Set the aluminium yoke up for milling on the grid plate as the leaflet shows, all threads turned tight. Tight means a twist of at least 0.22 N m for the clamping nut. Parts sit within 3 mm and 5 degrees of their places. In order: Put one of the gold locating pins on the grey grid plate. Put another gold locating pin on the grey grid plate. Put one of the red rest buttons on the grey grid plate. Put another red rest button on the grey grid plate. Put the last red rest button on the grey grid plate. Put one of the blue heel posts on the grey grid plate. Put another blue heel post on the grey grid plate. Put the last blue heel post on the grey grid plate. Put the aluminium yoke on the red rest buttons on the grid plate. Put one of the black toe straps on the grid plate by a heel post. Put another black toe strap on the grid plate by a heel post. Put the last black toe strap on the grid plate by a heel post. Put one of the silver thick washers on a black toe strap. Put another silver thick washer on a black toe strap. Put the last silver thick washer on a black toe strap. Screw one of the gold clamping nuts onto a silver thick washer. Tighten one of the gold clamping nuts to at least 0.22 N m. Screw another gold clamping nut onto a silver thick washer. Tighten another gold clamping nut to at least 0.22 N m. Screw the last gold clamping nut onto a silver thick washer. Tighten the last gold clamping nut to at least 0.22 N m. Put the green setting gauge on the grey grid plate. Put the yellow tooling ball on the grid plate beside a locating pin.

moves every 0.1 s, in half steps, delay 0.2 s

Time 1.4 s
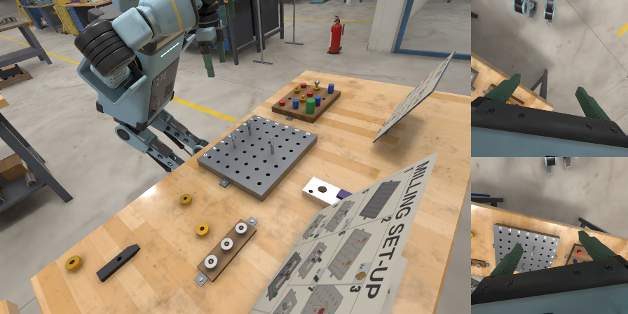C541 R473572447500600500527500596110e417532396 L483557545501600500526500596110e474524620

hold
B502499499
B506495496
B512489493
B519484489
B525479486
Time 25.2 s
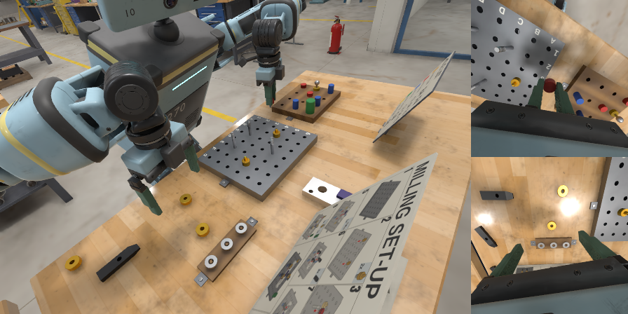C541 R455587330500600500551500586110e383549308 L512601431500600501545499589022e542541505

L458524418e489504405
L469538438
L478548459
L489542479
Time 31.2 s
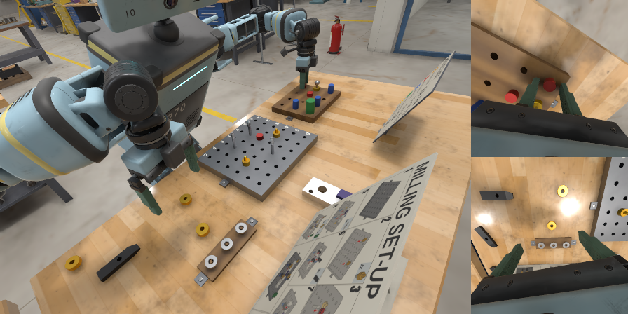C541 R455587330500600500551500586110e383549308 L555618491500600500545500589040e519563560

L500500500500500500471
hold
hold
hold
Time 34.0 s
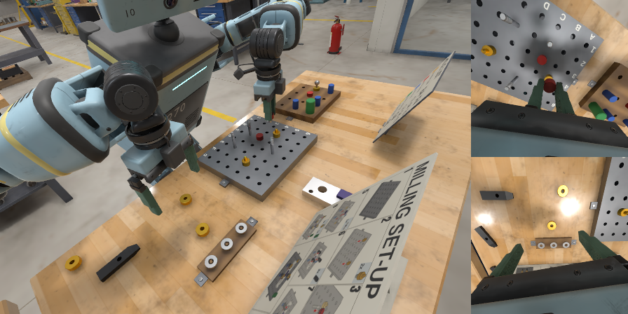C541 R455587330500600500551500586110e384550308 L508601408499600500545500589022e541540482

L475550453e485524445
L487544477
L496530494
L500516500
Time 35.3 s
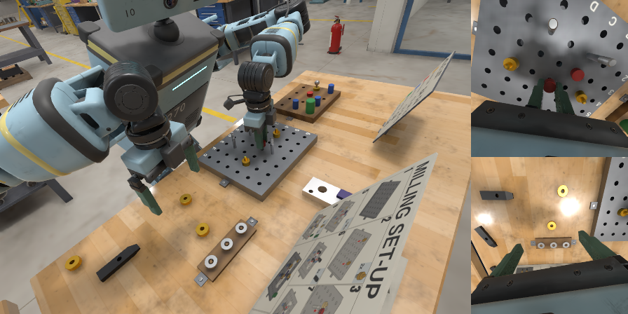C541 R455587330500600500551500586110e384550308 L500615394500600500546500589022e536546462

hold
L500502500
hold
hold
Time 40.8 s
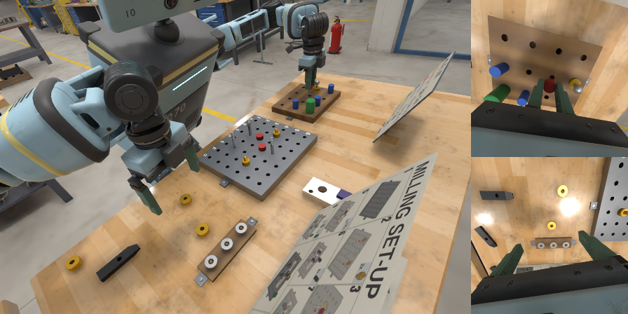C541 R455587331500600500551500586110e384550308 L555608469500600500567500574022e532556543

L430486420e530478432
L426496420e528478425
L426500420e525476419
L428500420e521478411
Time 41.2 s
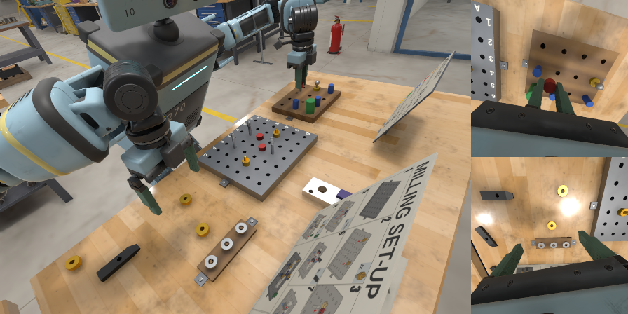C541 R455587330500600500551500586110e384550308 L541601453500600500567500574022e538549531

L426500418e517480403
L426500418e510476398
L426498418
L428498420
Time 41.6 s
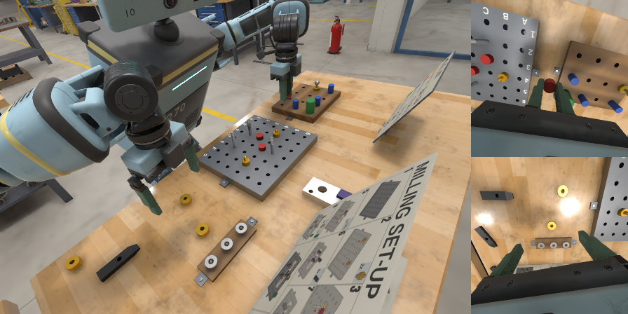C541 R455587330500600500551500586110e384550308 L525601435500600500567500574022e543544511

L428500420500500500500
L426500418e480484391
L428500420e472484396
L428506420e466490398
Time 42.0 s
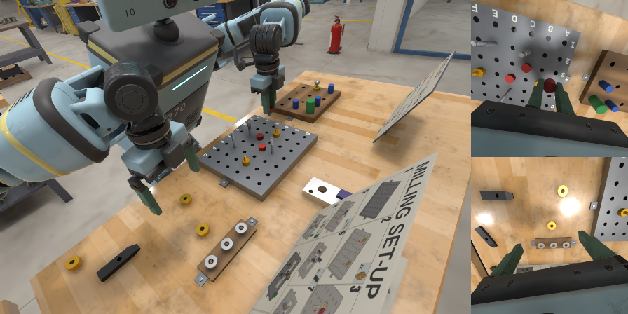C541 R455587330500600500551500586110e384550308 L508601417500600500567500574022e542541487

L432518424498500500500
L445536439
L460550456
L479546477
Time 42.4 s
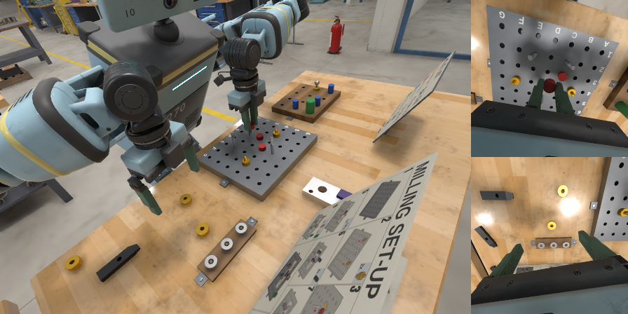C541 R455587330500600500551500586110e384550308 L492603400500600501567500574022e535539464

L494534492
L500516498
hold
hold
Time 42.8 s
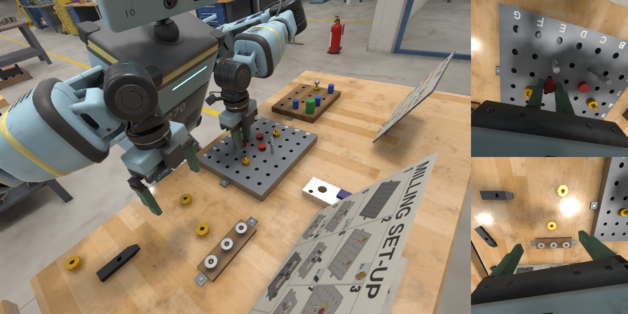C541 R455587330500600500551500586110e384550308 L486612394500600500567500574022e532544455

L500506502
L500512502
L500516502
L500518500
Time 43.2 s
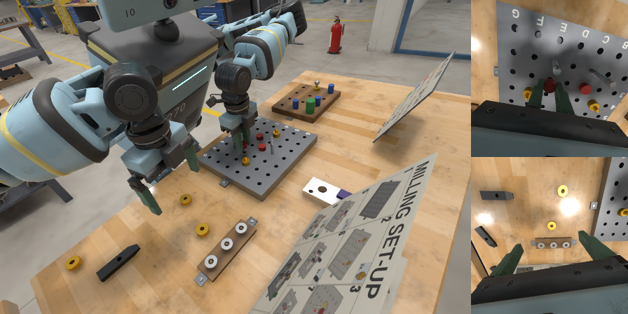C541 R455587330500600500551500586110e384550308 L486614394500600500567500574022e532545455

L500520500
L500520500
L500512500
hold
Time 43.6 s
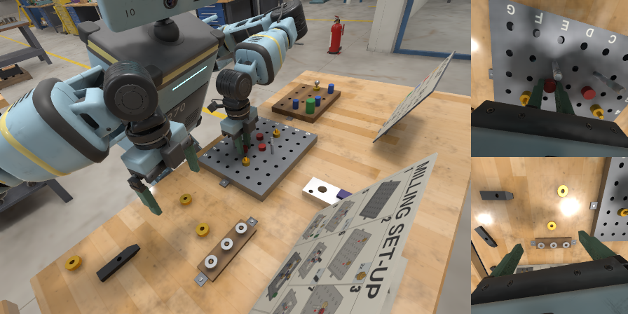C541 R455587330500600500551500586110e384550308 L486618394499600500567500574022e533547455

hold
L500504500500500498513
hold
hold
hold
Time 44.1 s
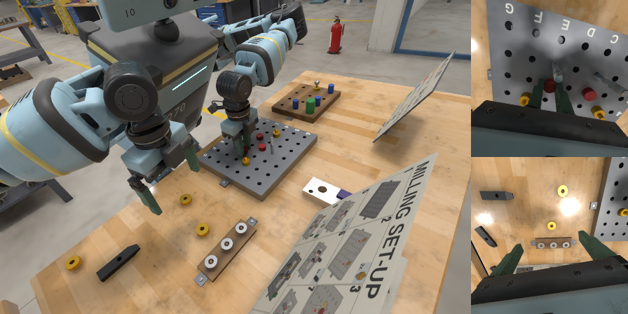C541 R455587330500600500551500586110e384550308 L486619394500600500567500574028e532547454

L500492500
L500478500
L504454504e499472512
L508426508e501454524
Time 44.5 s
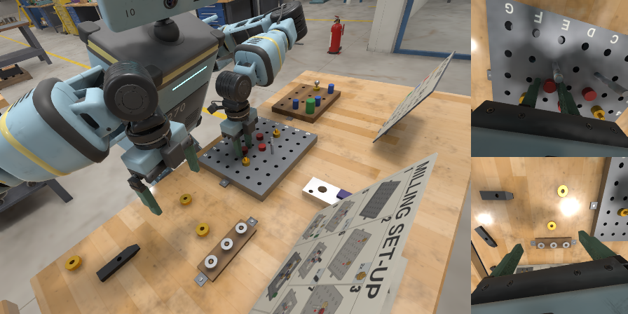C541 R455587330500600500551500586110e384550308 L486618394500600500567500574035e532547454

L521414523500500502503
L540424544500496502500
L557446561500494500500
L566474572500492500500
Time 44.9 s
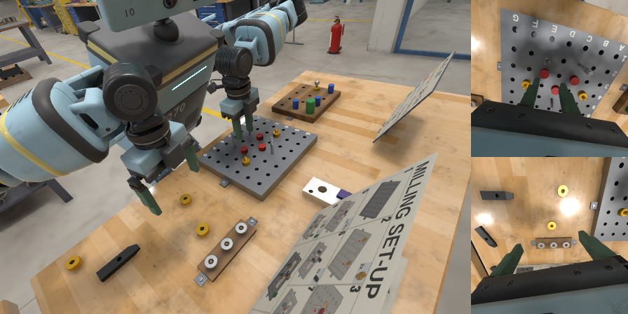C541 R454587330500600500551500586110e384550308 L490602398500600500567500575038e533539460

L570490578502490500500e529496600
L572498578502488500500
L572498578500486500500
L572500580500486498500
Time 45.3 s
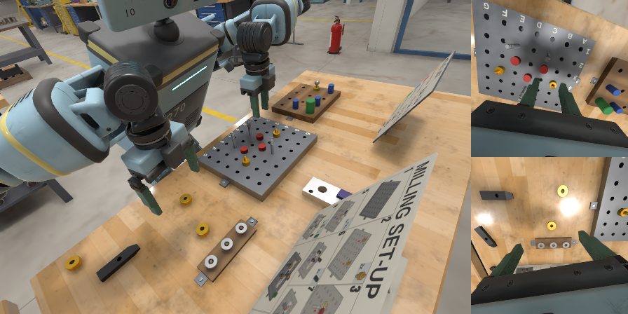C541 R455587330500600500551500586110e383550308 L505596414500600500561500579038e540537480

L572502578502488498500e504514600
L572502578502488500500e497514598
L572504578502488500500e493522596
L572512578502490500500e487524589
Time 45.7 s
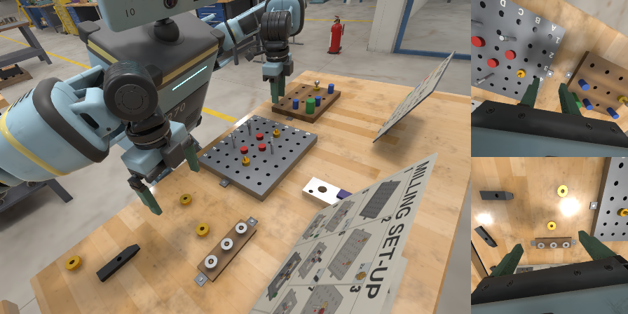C541 R455587330500600500551500586110e383550308 L521597431500600500553500585038e543540503

L562528568500492500500
L545546551
L528550532
L513538513502498498500
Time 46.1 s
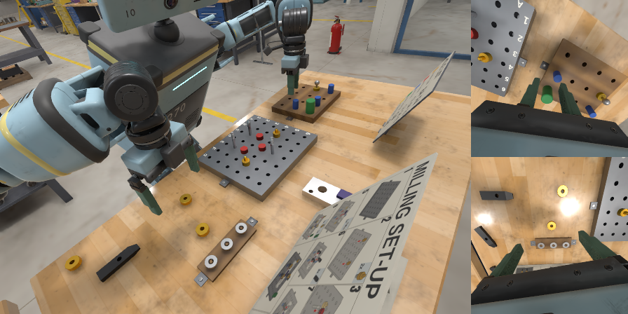C541 R455587331500600500551500586110e384550308 L536601447500600500547500589038e540546523

L504522502
L500510500500500500500
hold
hold
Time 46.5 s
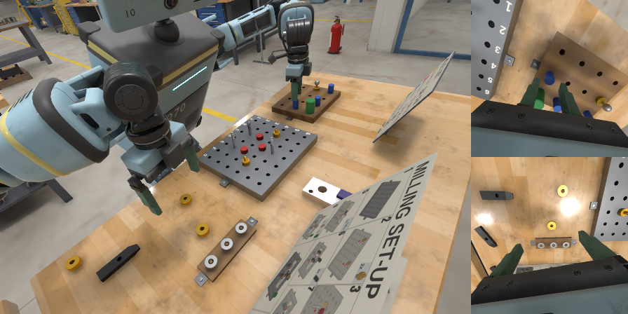C541 R455587330500600500551500586110e384550308 L538608450501600500546499589038e540551528

hold
L498510498
L498522500
L498532500
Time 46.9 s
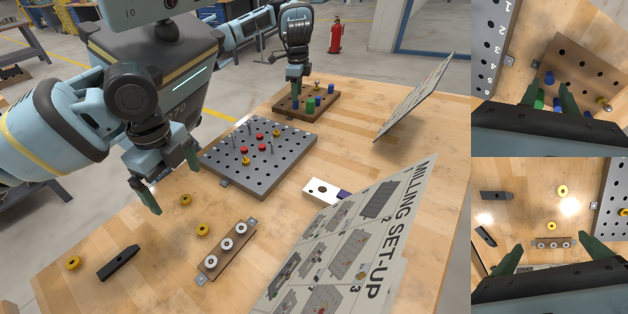C541 R455587330500600500551500586110e384550308 L538609450500600500546500589038e539551528

L500536500
L500530500
L500522500
L500512500
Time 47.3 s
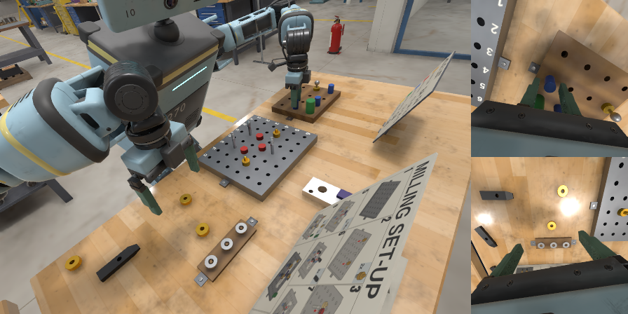C541 R455587330500600500551500586110e384550308 L538616450500600500546500589038e540554527

hold
hold
L500500500500500500471
hold
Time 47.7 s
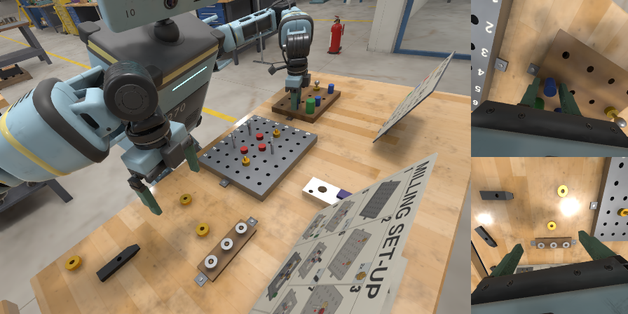C541 R455587330500600500551500586110e384550308 L538618450500600500546500589038e540555527

hold
hold
L500496500
L500484500e498486500
L500468500
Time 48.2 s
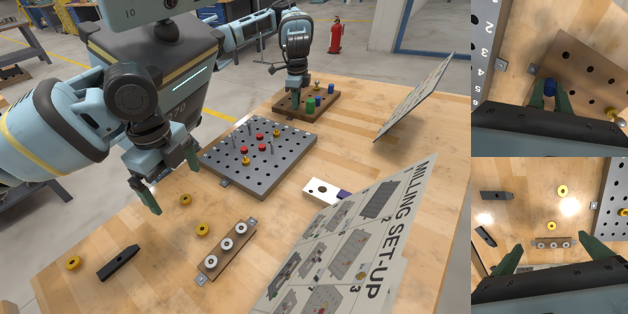C541 R455587330500600500551500586110e384550308 L538618450500600500546500589021e540555527

L494448498
L486430493
L465424480
L442432467e504458462
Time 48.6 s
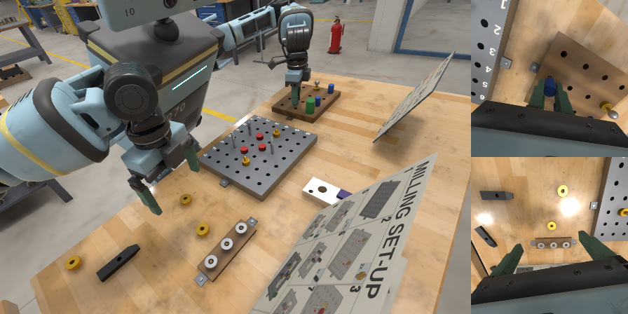C541 R455587330500600500551500586110e384550308 L538611450500600500546500589021e540552527

L422456458e505454446
L412480453500500500500
L409492451
L407498449
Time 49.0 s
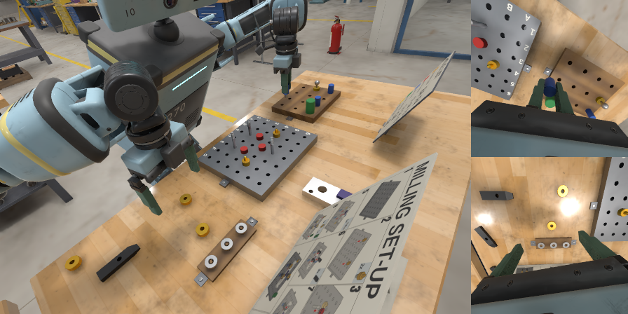C541 R455587330500600500551500586110e384550308 L526597443501600500546499589021e540543520

L407500449e499470408
L407504449500500500500e491468401
L411516451e488478399
L416532455e487496401
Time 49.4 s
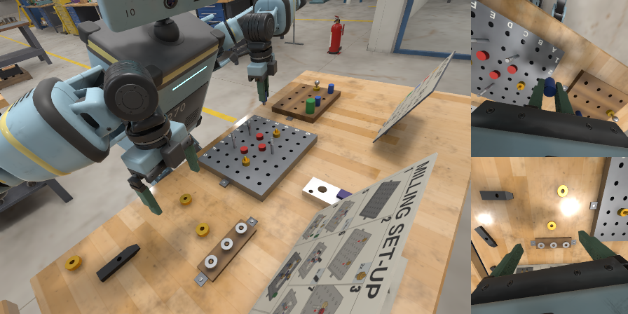C541 R455587330500600500551500586110e384550308 L505596432501600500546499589021e541537501

L440550467e490510421
L463562480e493520442
L482552491
L494534498
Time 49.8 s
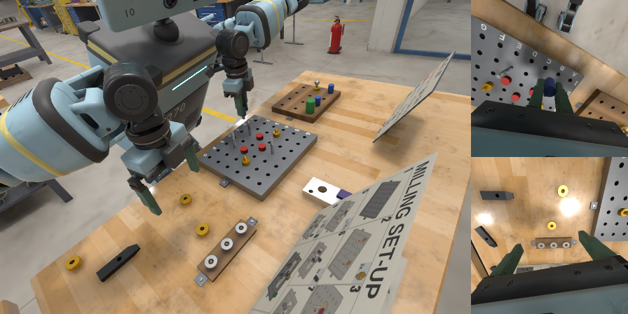C541 R455587330500600500551500586110e384550308 L487603423501600501546499589021e539535479

L500514500
L500504500
hold
hold
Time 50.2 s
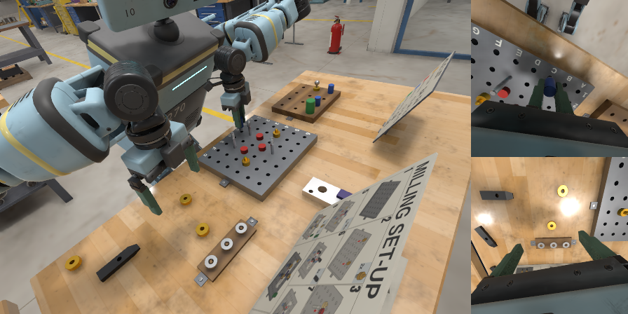C541 R455587330500600500551500586110e384550308 L485612422500600500546500589021e539538475

L502504500
L502510502
L502514502
L500516500
L500518500
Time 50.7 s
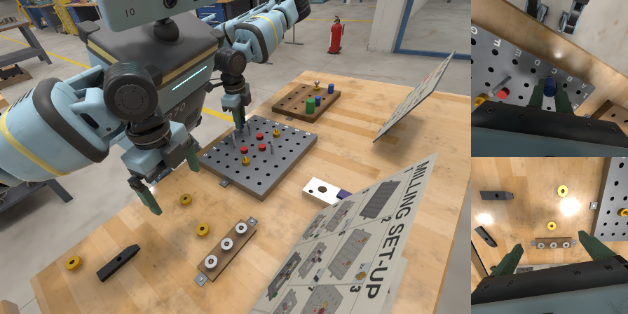C541 R455587330500600500551500586110e384550308 L485613422500600500546500589021e539539474

L500518500
L500512500
hold
L500502500
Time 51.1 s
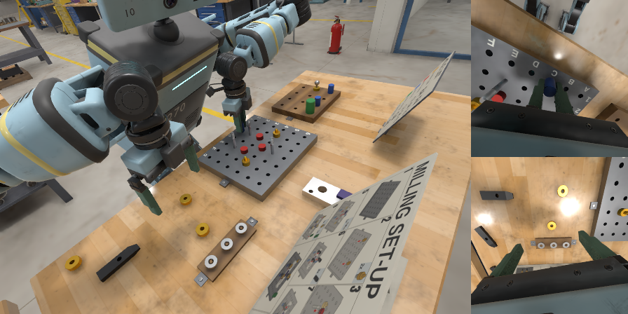C541 R455587330500600500551500586110e384550308 L485617422500600500546500589021e540542474

hold
L500502500500500500513
hold
hold
hold
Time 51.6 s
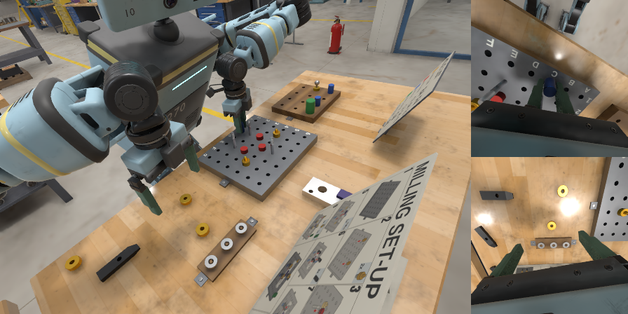C541 R455587330500600500551500586110e384550308 L485617422500600500546500589031e540542474

L500498500
L500486500
L500468500
L502442500
L506422502e491456526
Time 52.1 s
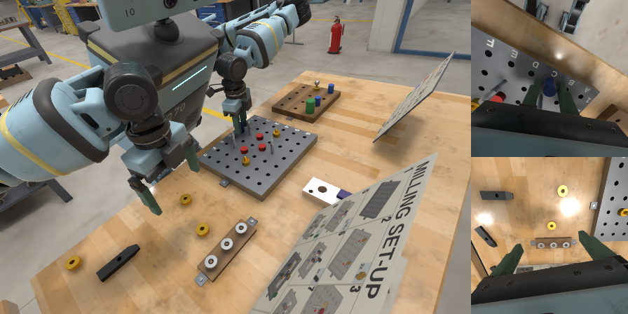C541 R455587330500600500551500586110e384550308 L485616422500600500546500589034e540541474

L521412511e493456546
L541416522500500500504e500468566
L564436536e507488585
L584460547e513510597
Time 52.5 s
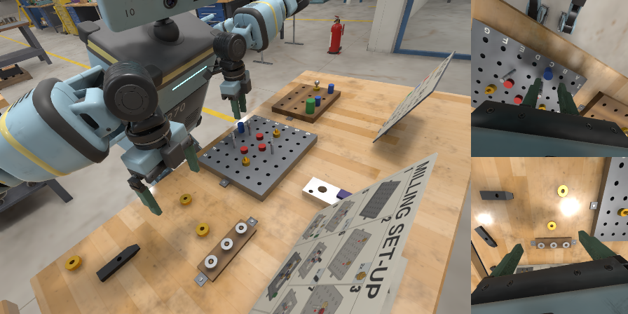C541 R454587330500600500551500586110e384550308 L487600423501600500546500589034e538533480

L591482549e513524599
L595496549e507530595
L597502551e501532588
L595500551502500500500e496528580
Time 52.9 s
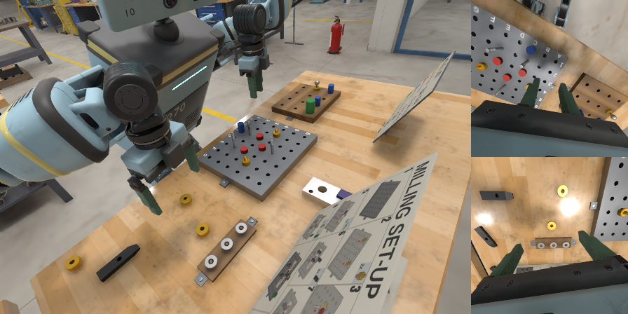C541 R455587330500600500551500586110e383550308 L504590432500600499546500589038e540534501

L595500551
L595502551
L595502551
L595500551
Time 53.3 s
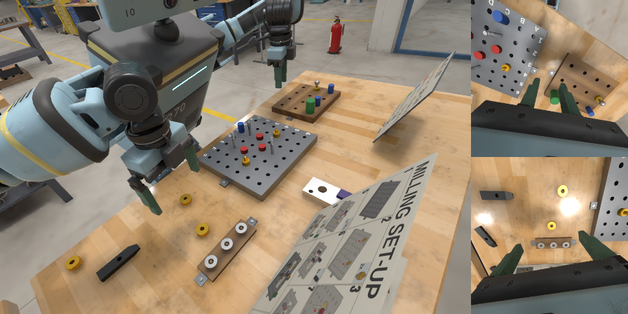C541 R455587330500600500551500586110e383550308 L526590443500600500546500589038e540541520

L595500549e488516539
L597500549e488510531
L597500549e491510526
L595506549e495512516
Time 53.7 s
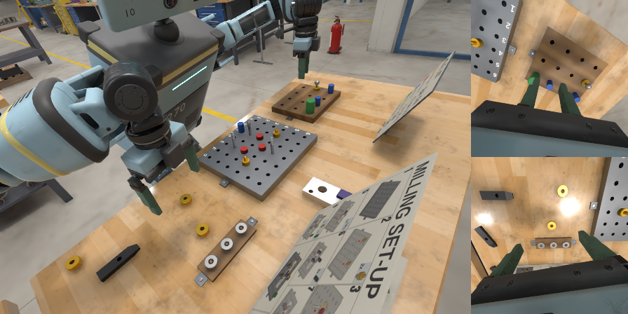C541 R455587330500600500551500586110e383550308 L547590455500600500546500589038e537547531

L588526547500500500500e497516512
L578546540
L557564527
L533570516
